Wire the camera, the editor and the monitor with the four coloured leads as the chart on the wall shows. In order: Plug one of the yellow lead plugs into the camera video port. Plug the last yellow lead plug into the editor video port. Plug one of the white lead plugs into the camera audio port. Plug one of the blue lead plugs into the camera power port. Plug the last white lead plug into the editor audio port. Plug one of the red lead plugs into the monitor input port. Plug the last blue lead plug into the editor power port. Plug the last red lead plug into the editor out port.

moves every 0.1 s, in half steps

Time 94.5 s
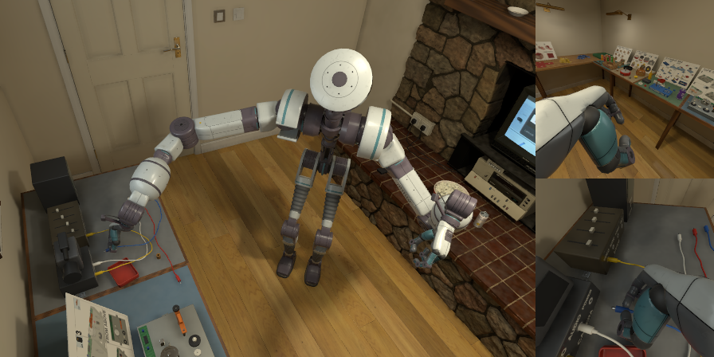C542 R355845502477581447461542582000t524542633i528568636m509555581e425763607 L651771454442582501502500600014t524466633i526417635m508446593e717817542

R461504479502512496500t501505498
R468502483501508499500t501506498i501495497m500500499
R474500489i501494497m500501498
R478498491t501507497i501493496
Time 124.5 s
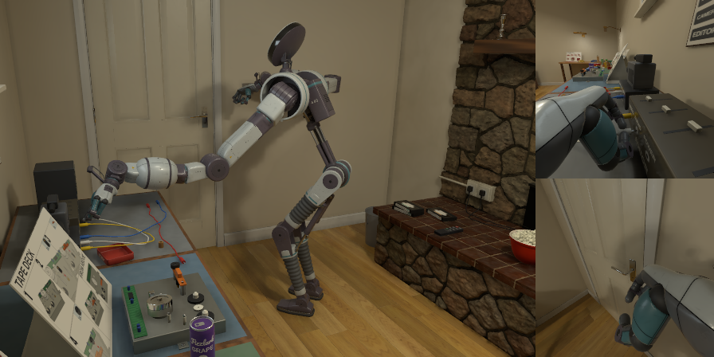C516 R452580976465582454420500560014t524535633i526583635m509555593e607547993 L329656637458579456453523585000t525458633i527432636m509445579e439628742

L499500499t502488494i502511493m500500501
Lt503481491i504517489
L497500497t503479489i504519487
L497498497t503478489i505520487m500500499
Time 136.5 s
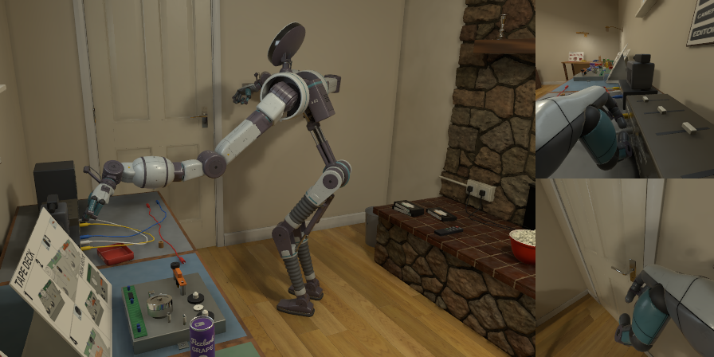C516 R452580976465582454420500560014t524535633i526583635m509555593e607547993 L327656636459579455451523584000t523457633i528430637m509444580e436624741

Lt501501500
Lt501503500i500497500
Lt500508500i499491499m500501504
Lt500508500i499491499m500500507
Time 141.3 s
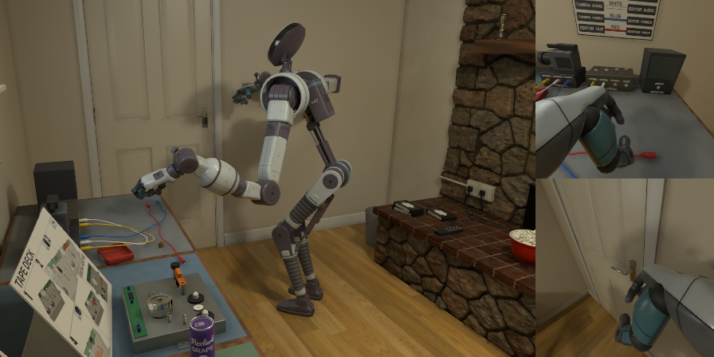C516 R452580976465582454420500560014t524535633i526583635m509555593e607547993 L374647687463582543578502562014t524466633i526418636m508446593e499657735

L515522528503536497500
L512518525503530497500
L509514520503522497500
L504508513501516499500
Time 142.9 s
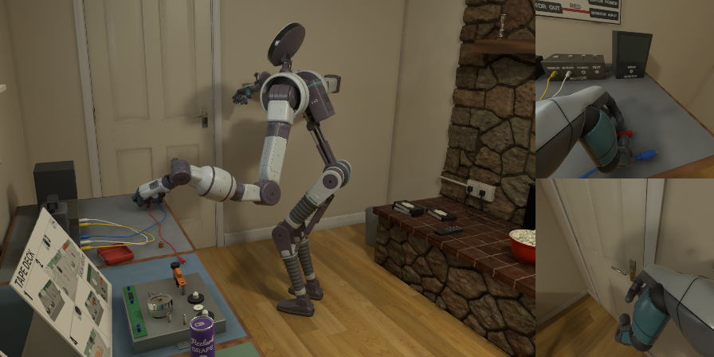C516 R452580977466582454420500560014t524535633i526583635m509555593e607547993 L370662702476582552590500543014t524466633i526418636m508446593e499658737

L499524501
L500520500
L501518501
L500512500
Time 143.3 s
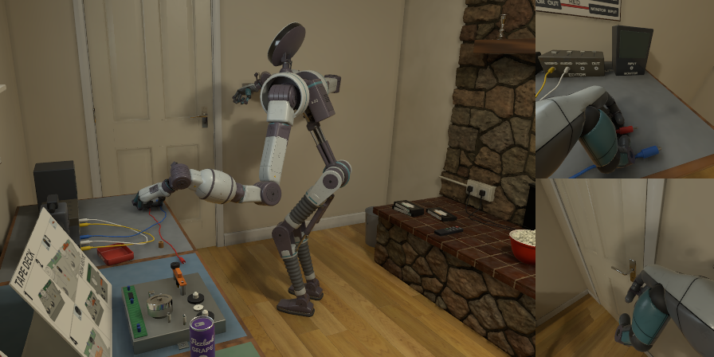C516 R452580976465582454420500560014t524535633i526583635m509555593e607547993 L370665702475582552590500543014t524466633i526418635m508446593e500659738

hold
hold
hold
L499506501i499500500
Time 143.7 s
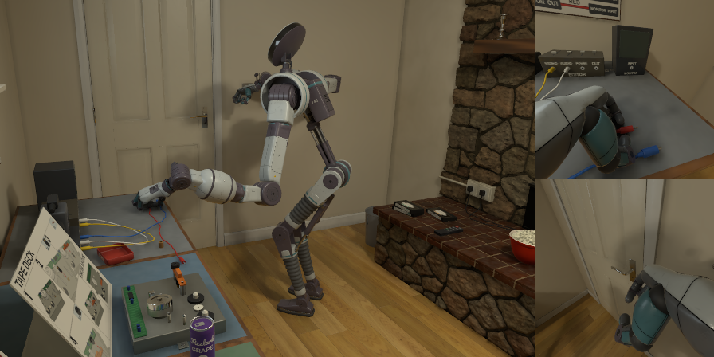C516 R453580977465582454420500560014t524535633i526583635m509555593e607547993 L370665702475582552590500543013t525466633i526418635m508446593e500659737

L499504501t499499501i500502500
L500502500t499495500i500505500
hold
Lt499496500i500505500
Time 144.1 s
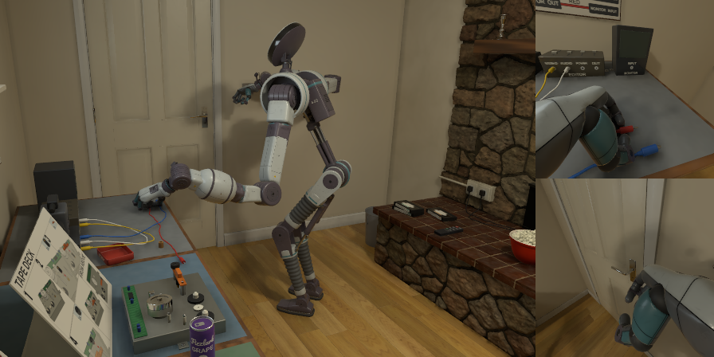C516 R452580976465582454420500560014t524535633i526583635m509555593e607547993 L370665702476582552590500543009t525463633i526422635m508446593e500659737

Li501505500
L499504501i501505500
Lt500498500i501505500
Lt499496500i500505500
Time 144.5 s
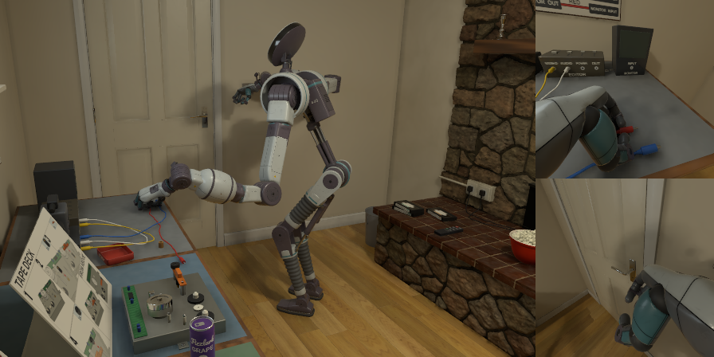C516 R452580976465582454420500560014t524535633i526583635m509555593e607547993 L370665702475582552590500543004t525461633i527428635m508446593e500659737

Li500505500
Lt499496500i500505500
L500504500t499499499i500501499
Lt500496499i501504498m500500498
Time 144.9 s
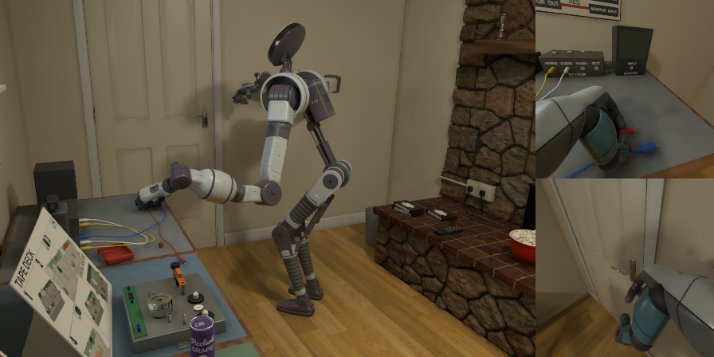C516 R452580977465582454420500560014t524535633i526583635m509555593e607547993 L370665702475582552590500543000t525459633i527431636m508446593e500659737

Lt500493497i501507496m500501496
Lt500492497
L500502500m500500496
L500498500m500500496
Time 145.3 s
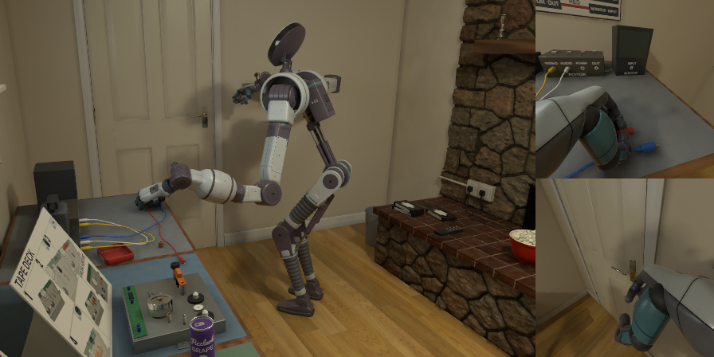C516 R452580977465582454420500560014t524535633i526583635m509555593e607547993 L370665702475582552590500543000t525459633i527432635m508446589e500659738

L500490500i501507497m500500496
L499482499t500493498i501506497m500500496
L500476500t501496499i501504498m500500496
L500470500m500500496
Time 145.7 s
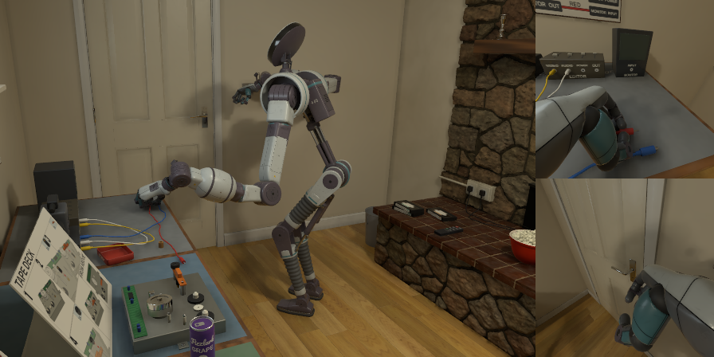C516 R452580976466582454420500560014t524535633i526583635m509555593e607547993 L370663702475582552590500543000t524458633i527432636m508446584e500658737

L500466500t501496499m500499498
L500466500
L500470500
L500478500e490496499
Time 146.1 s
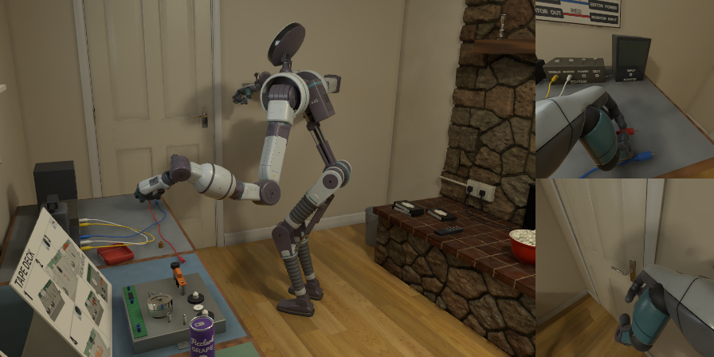C516 R452580976465582454420500560014t524535633i526583635m509555593e607547993 L370657702475582552590500543000t524458634i528432636m508445581e499657735

L500486500501500499500
L500494500
hold
hold
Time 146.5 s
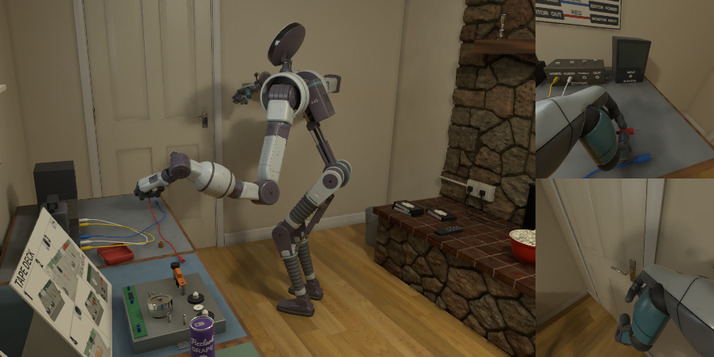C516 R452580976466582454420500560014t524535633i526583635m509555593e607546993 L370654702476582552590500543000t524458634i528432636m508445581e498657735

hold
L493496519500498500500
L484492540500496500500
L476488563500494500500
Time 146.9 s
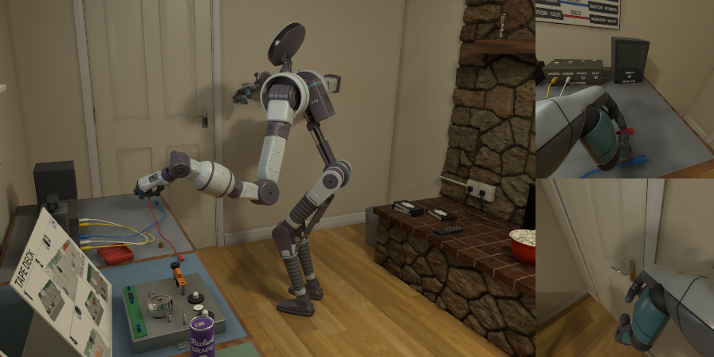C516 R452580976466582454420500560014t524535633i526583635m509555593e607546993 L369653705475582552590499544000t524458634i528432636m508445581e497657736

L472484573499492499500t500496498
L469482578500492500500
L469482578499492501500t500495498
L469484578499494501500i501505498m500499499e477512547
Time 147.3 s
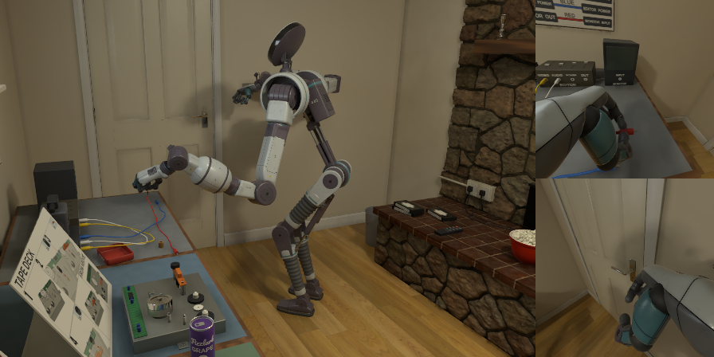C516 R452580976466582454420500560014t524535633i526583635m509555593e607546993 L363650720472582550587500549000t524458633i528432636m508445581e494660744

L467482580500494500500t501494497m500499498
L467482580500492500500t501493497i501506497
L469482581500492500500t501494497
L470484580500492500500t501493497
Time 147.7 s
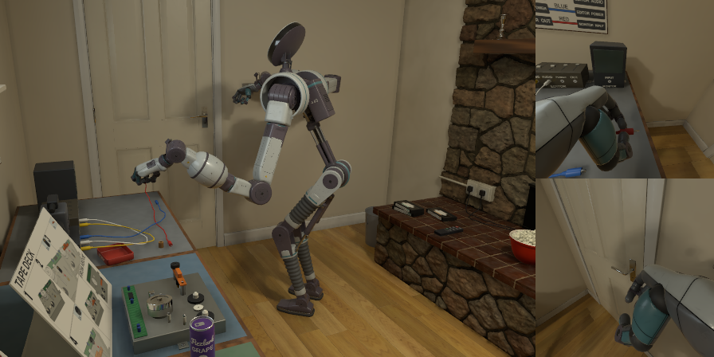C516 R452580976466582454420500560014t524535633i526583635m509555593e607546993 L357647736470582548585500553000t524458633i528432636m508444579e489662753

L469482573500490500500i501507496
L468486542500482500500t501492497m500500499
L468486505500472500500
L468490478500464500500
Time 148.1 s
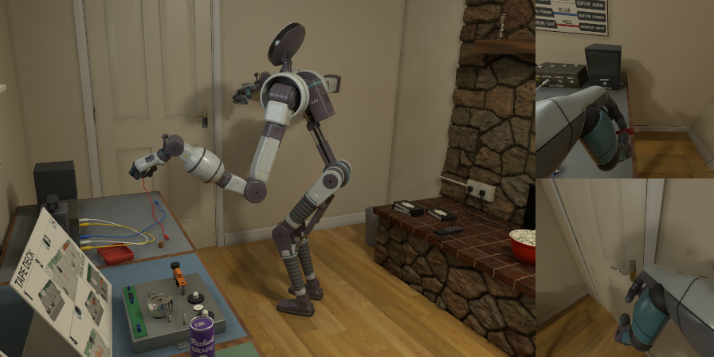C516 R452580977466582454420500560014t524535633i526583635m509555593e607546993 L351644745465582546579500561000t524458633i528432636m508444579e483662762

L468492467500460500500
L468494461500460500500
L467496460499458499500e468492516
L465500458497458500500e473490496
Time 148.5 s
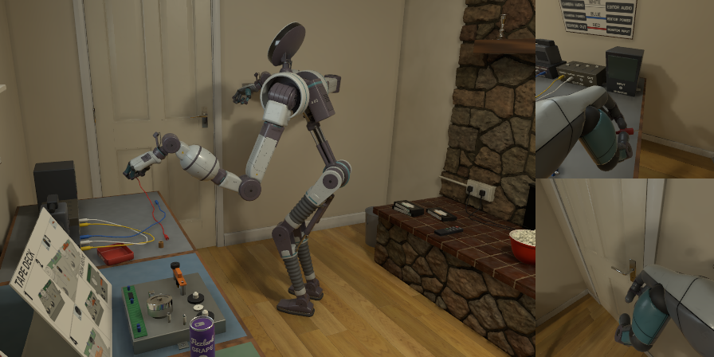C516 R452580977466582454420500560014t524535633i526583635m509555593e607547993 L343642737453582534558499582000t524458633i528432636m508444578e476661768

L464502457497458500500e469488503
L464506457499458501500e459486522
L462508458500458500500
L464512460499458499500
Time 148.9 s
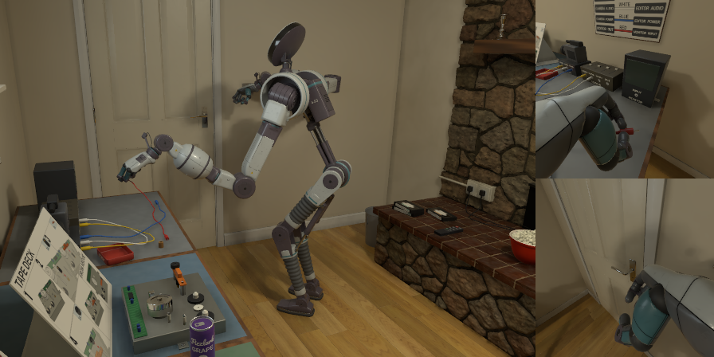C516 R452580976466582454420500560014t524535633i526583635m509555593e607547993 L336643728446582520533499595000t524458633i528432636m508444578e469658771

L462512458499458499500
L462518458497458500500
L462520458497458500500
L464522460499458499500
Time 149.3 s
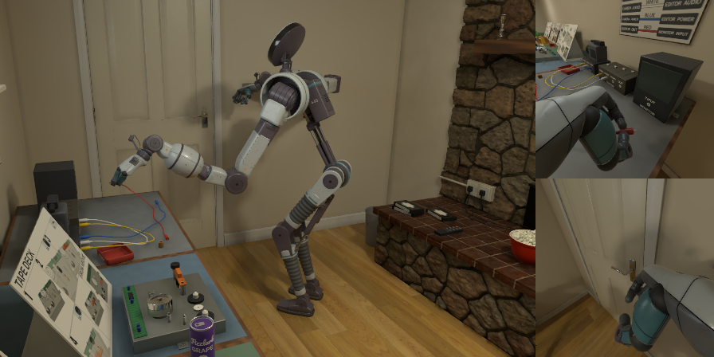C516 R452580976466582454420500560014t524535633i526583635m509555593e607547993 L328646720442582504505499600000t524458633i528432636m508444578e459654778

L462522458499458499500
L462526458499458499500
L464528460499460499500
L468526467499464499500
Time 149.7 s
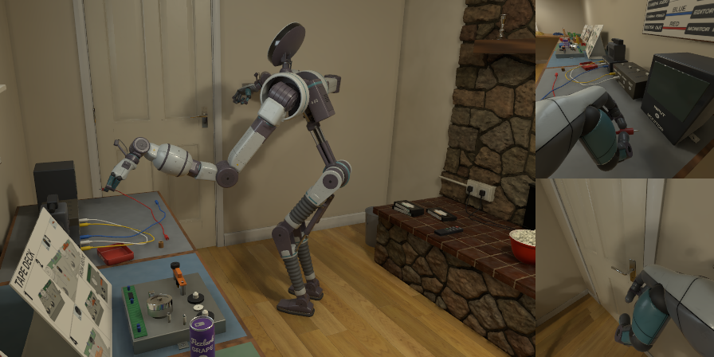C516 R452580976465582454420500560014t524535633i526583635m509555593e607547993 L321650711444582488478499597000t524458633i528432636m508444578e447646781

L474524472499468499500
L481520479499474499500
L487514485499482499500
L494508492
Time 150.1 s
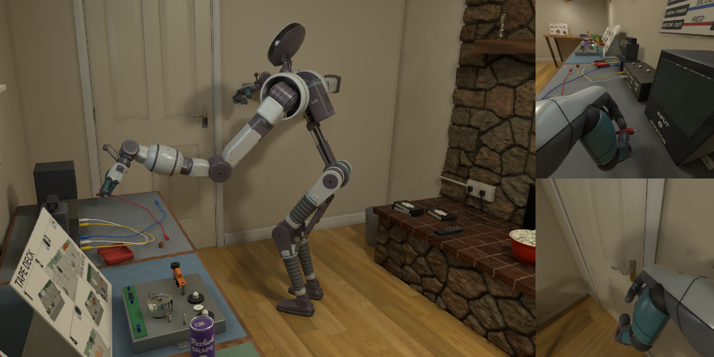C516 R452580976466582454420500560014t524535633i526583635m509555593e607547993 L316654706448582477460500592000t524458633i528432636m508444578e439640781

Lt502495498i501505497
Lt501496498i500504498m500500501
Lm500500502
hold
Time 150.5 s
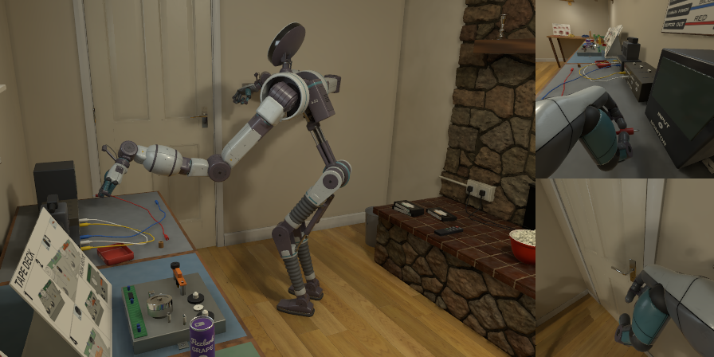C516 R452580976465582454420500560014t524535633i526583635m509555593e607547993 L316655706448582477460500591000t524458633i527432636m508444579e439639780

Lm500501502
hold
hold
L483502492500492500500
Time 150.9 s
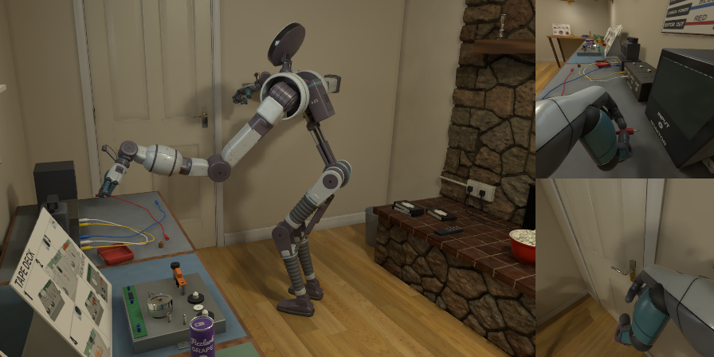C516 R452580976466582454420500560014t524535633i526583635m509555593e607547993 L316655706448582477460500591000t524458633i527432636m508445581e439639780

L467506485499488501500
L459506482499486501500i501504498
L463510484500488500500t501495498
L469502486501490501500t501494498i501505497m500499499
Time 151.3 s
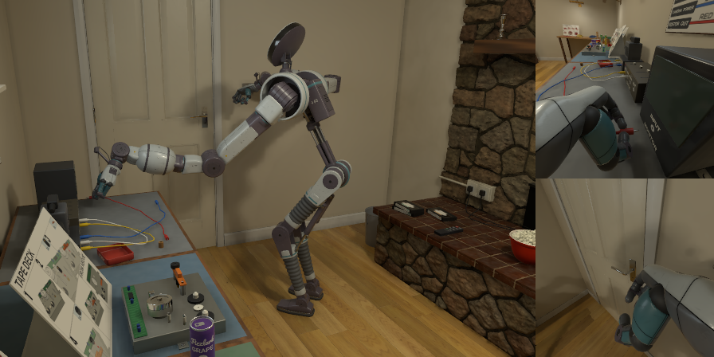C516 R452580976466582454420500560014t524535633i526583635m509555593e607547993 L309656702450582472452501588000t524458633i528432636m508445581e431631778

L474500489i501506497m500499498
L479500490t501493497i501507496
L481500490t501495498i501505497
L484500493t501496499i501504498
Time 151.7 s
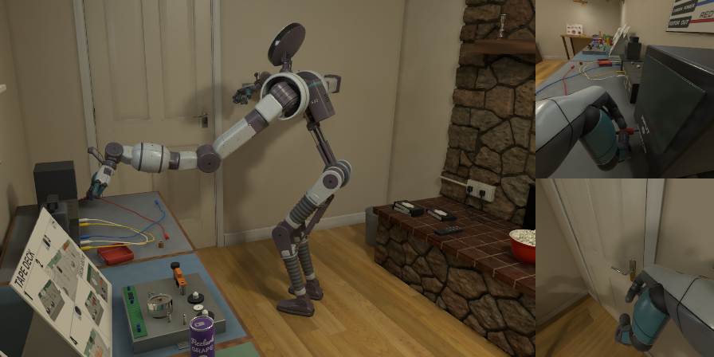C516 R452580976465582454420500560014t524535633i526583635m509555593e607547993 L305656700450582471450500586000t524458633i527432636m508444579e426626776

L489500495m500500501
L491498497m500500502
L494498497
L496498499
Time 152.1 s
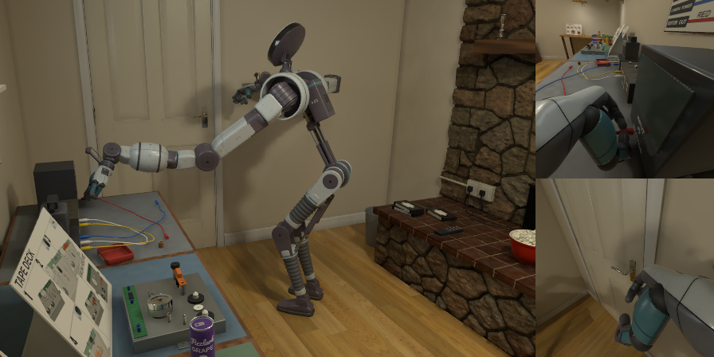C516 R452580976466582454420500560014t524535633i526583635m509555593e607547993 L303656700450582471450500587000t524458634i528432636m508444581e425624775

L497498500
L497502500
L499504496
L499502496
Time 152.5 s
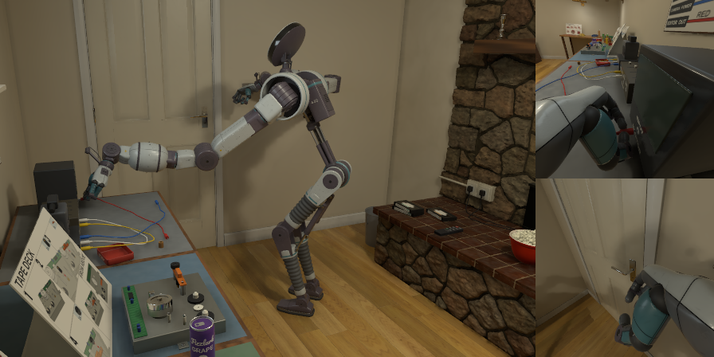C516 R452580976465582454420500560014t524535633i526583635m509555593e607547993 L302656699450582471450500587000t524458634i528432636m508444581e424623774

L496500499
Lt501496498
L497500500t501495498i501505497m500500499
Lt501494498i501506497m500500498
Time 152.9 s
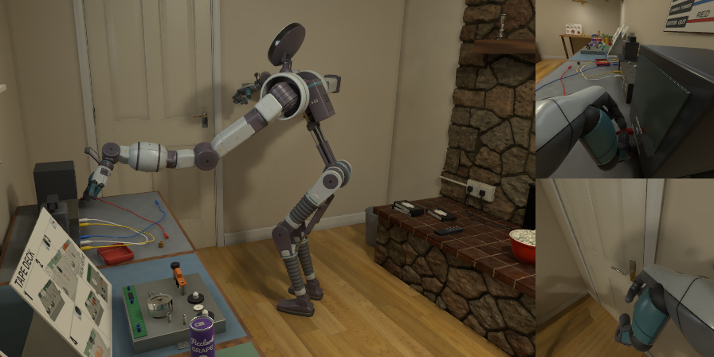C516 R452580976465582454420500560014t524535633i526583635m509555593e607547993 L302656699450582471450500587000t524458634i528432636m508444581e424623774

Lt501494497i501507496
Lt501493497
L496500499t502487494i502512492m500500501
L494500497t503485493i503515491m500500501
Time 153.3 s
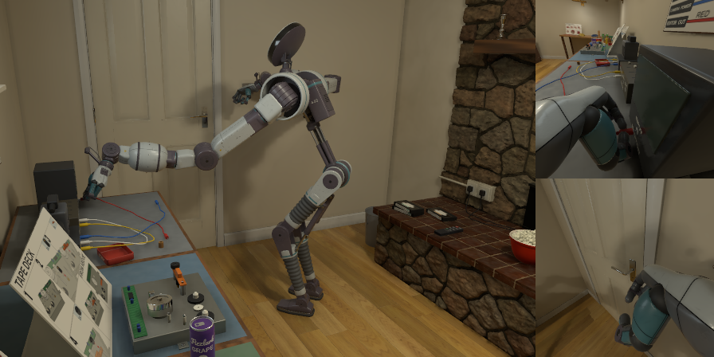C516 R452580976465582454420500560014t524535633i526583635m509555593e607547993 L302656699450582471450500587000t524458633i527432636m508444579e424623774

L491500497500498500500t503483491i504517489m501500500
L490500496t503481490i504519488m500500499
L487500496500496500500t503479489i504520486
L489498495
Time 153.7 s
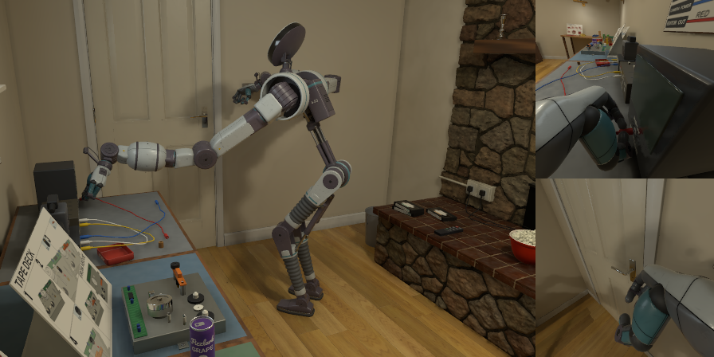C516 R452580976465582454420500560014t524535633i526583635m509555593e607547993 L301656699451582471449500586000t524458633i527432636m509444579e423621773

L487498496500498500500t504479489
L487500493i505521485
L487500493
L487500493
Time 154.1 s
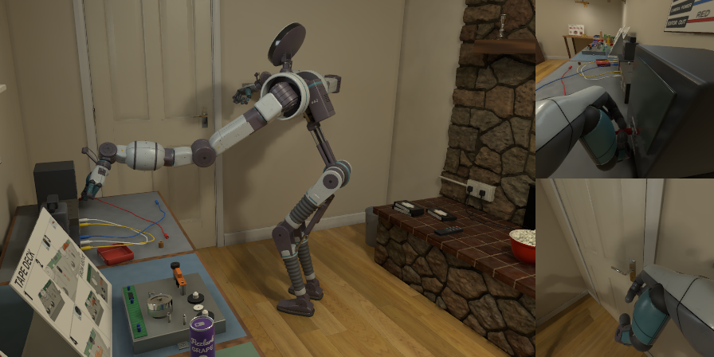C516 R453580977465582454420500560014t524535633i526583635m509555593e607547993 L300656698451582470448500585000t522457633i527431637m508444579e421618773

L487500493
L489500495
hold
L490498496
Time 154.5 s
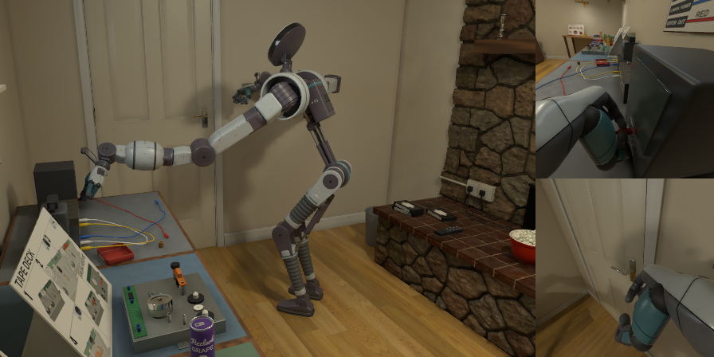C516 R453580977465582454420500560014t524535633i526583635m509555593e607547993 L299656698451582470448500585000t522457633i527431637m508444579e421618772

L489498495
hold
hold
L489500495
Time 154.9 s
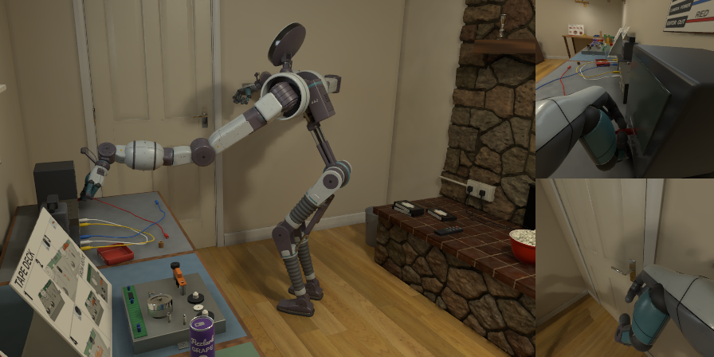C516 R453580977465582454420500560014t524535633i526583635m509555593e607547993 L299656698451582470448500585000t521457632i527431637m508444579e420617772

L486500495
hold
hold
L489498495
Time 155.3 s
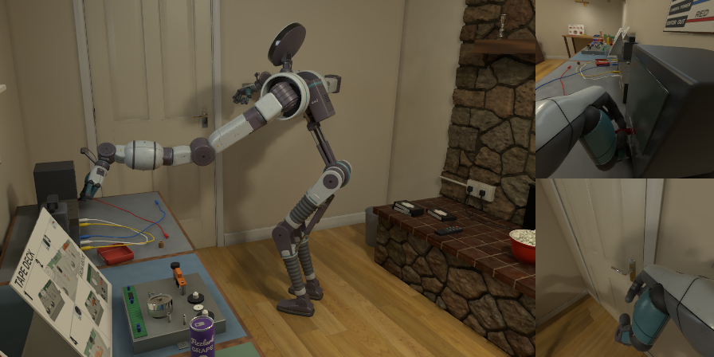C516 R453580977465582454420500560014t524535633i526583635m509555593e607547993 L298656698451582470448500585000t521456632i527431637m508444579e420617772

hold
hold
L494500497
L501500499
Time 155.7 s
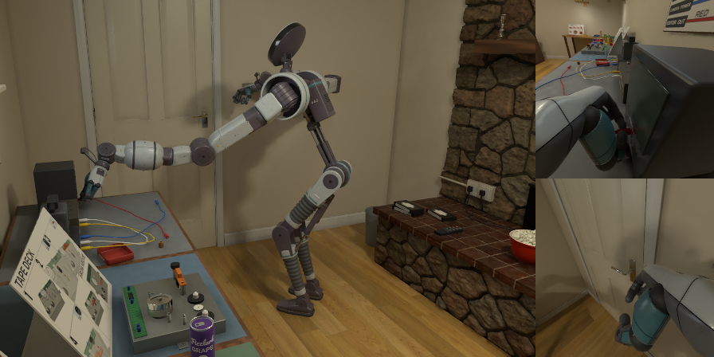C516 R453580977465582454420500560014t524535633i526583635m509555593e607547993 L298656698451582470448500585000t521456632i527431637m508444579e420617772

L503500500
hold
L497500500
Lt504485493i504516490
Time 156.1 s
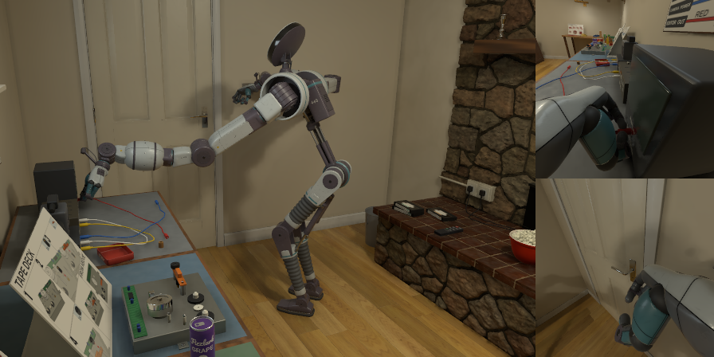C516 R452580976466582454420500560014t524535633i526583635m509555593e607547993 L299656698451582470448500586000t522456632i527431637m508444579e421618772

Lt501495498i501506497
Lt500501500i500499500
hold
Li500499500
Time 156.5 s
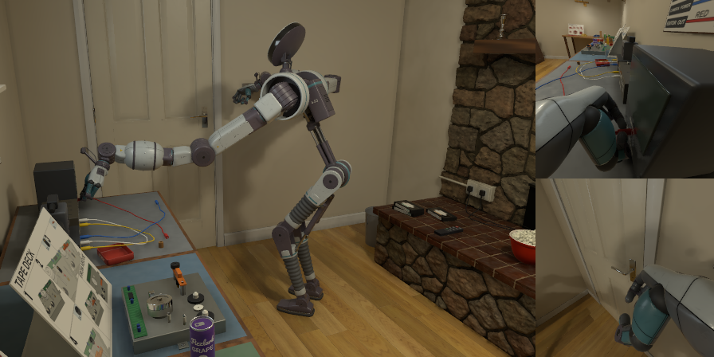C516 R452580976465582454420500560014t524535633i526583635m509555593e607547993 L299656698451582470448500585000t521457632i527430637m508444579e421617772

Lt501501500i500499500
Lt500504500i499497500
Lt501509501i499491499m500501504
Li499488498m500501508
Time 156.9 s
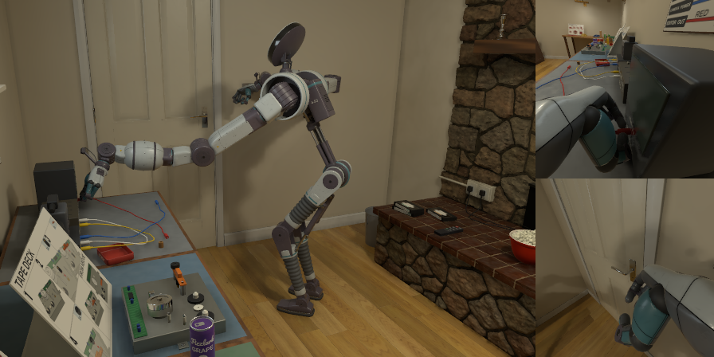C516 R452580976466582454420500560014t524535633i526583635m509555593e607547993 L298656698451582470448500585006t522462633i526426637m508445580e420617772

Lt502503501i500493499m500502509
L500496500i500499500m500500508
L504482501t501497500i500502500m500500506
L510464504t500501500i499499500
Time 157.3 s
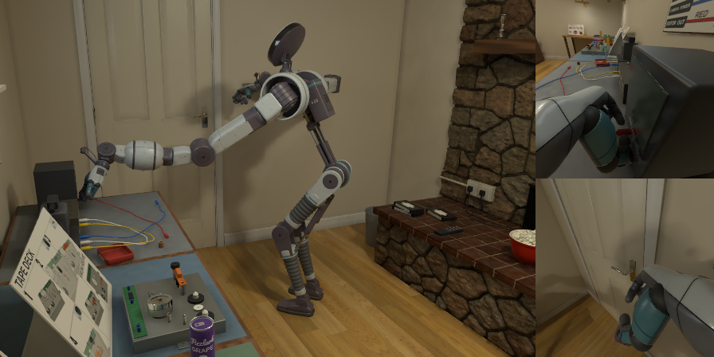C516 R452580976466582454420500560014t524535633i526583635m509555593e607547993 L299655698451582470448500585011t524464633i526420635m508446591e421617772

L517452508
L526446511i500498500
L539438518
L553430523
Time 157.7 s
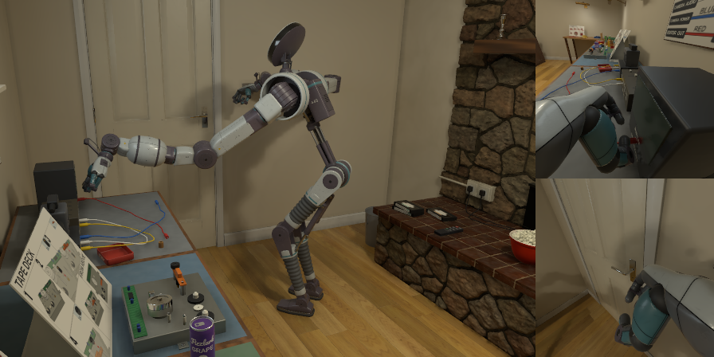C516 R452580976466582454420500560014t524535633i526583635m509555593e607547993 L304644700450582470448500586013t523466633i526418635m508446592e423622776

L563422527t501500500
L567420529
L560426527
L553436523
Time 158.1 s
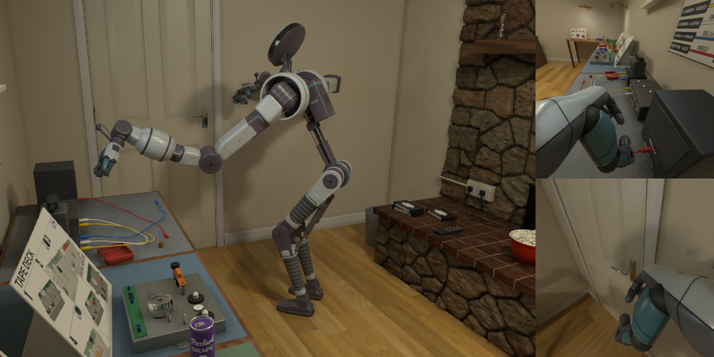C516 R452580976466582454420500560014t524535633i526583635m509555593e607547993 L316629706450581470448499586013t524466633i526418635m508446592e429629782

L538452515
L526468511
L513484507
hold
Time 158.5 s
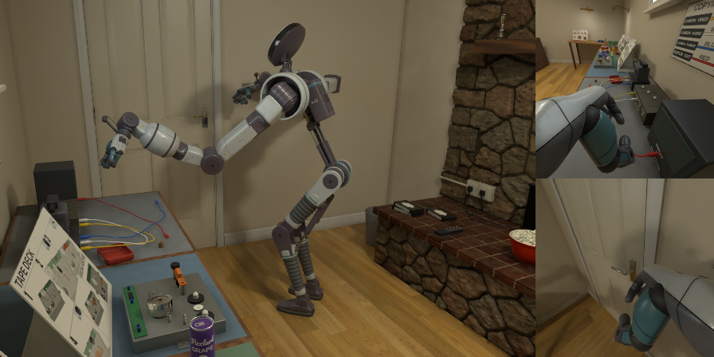C516 R452580976466582454420500560014t524535633i526583635m509555593e607547993 L322621708450582470448500585013t524466633i526418635m508446592e430631785

L500500500
hold
hold
hold
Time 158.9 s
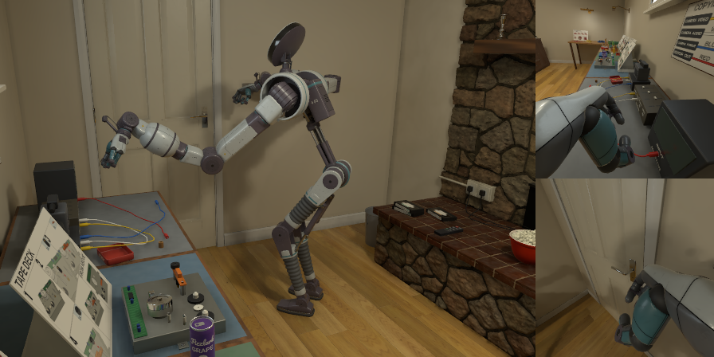C516 R452580976466582454420500560014t524535633i526583635m509555593e607547993 L322621708451582470448500585013t524466633i526418635m508446592e430631785

L501500499500506500500
L506502497500514500500
L511506497499524501500
L520510497500530503500e545544482
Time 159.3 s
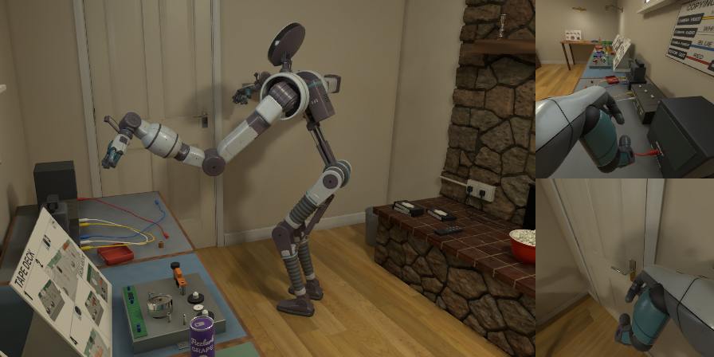C516 R452580976466582454420500560014t524535633i526583635m509555593e607547993 L323622708448582474455500590013t524466633i526418635m508446592e433634784

L528514497499536504500
L537516494499538504500
L545522494499540504500
L551524493500540503500
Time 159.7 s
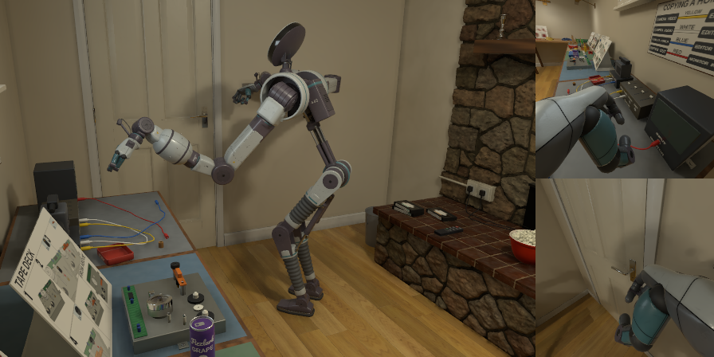C516 R452580976465582454420500560014t524535633i526583635m509555593e607547993 L330625708442580488480500598013t524466633i526418635m508446592e445644779

L558528492500540503500
L562530493501540504500
L568534493501540504500
L568534493501540504500e595546459
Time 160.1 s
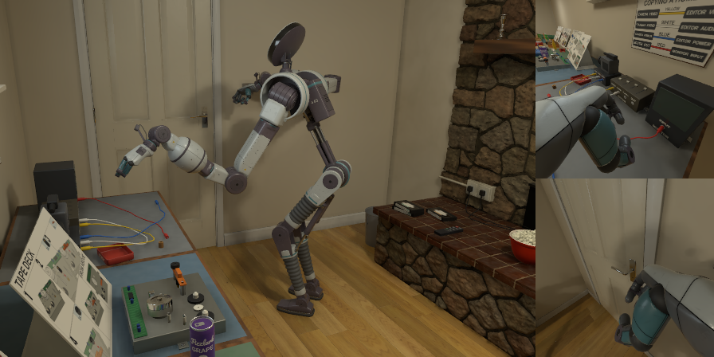C516 R452580976465582454420500560014t524535633i526583635m509555593e607547993 L340630708439579502504500600013t524466633i526418635m508446592e461655774

L572536492501540504500e598540453
L572536492501540504500e600536452
L573538493503540503500e600530452
L572538492503540503500
